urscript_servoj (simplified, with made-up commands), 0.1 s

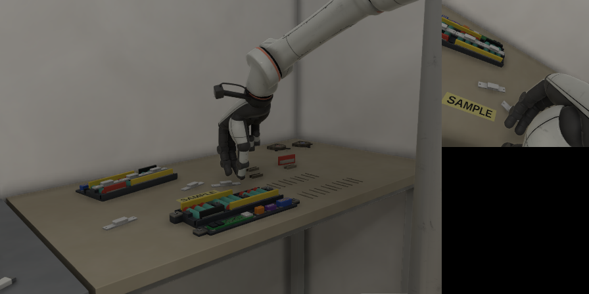R joints -40 10 105 -24 35 15, 538 394 866, -2 0 -100, 89 45 -2, 23, tips 21 44 177, 34 88 178, 9 88 178, -14 57 94, -30 56 84. Torso joints 334. Base. Camera -518 355 1149, 98 7 -21, 7 -100 -3
servoj([-0.6995, 0.1692, 1.8344, -0.4134, 0.6185, 0.2531])
rq_move(212)
set_thumb([0.021, 0.044, 0.177])
set_index([0.034, 0.088, 0.178])
set_middle([0.009, 0.088, 0.178])
set_ring([-0.014, 0.057, 0.094])
set_little([-0.030, 0.056, 0.084])
set_torso([0.334])
set_base([0.000, 0.000, 0.0000])

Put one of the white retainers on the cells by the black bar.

servoj([-0.7049, 0.3002, 1.7019, -0.5616, 0.6439, 0.4599])
rq_move(213)
set_thumb([0.021, 0.045, 0.176])
set_middle([0.009, 0.089, 0.178])
set_ring([-0.014, 0.058, 0.094])
set_base([0.000, 0.000, -0.0002])
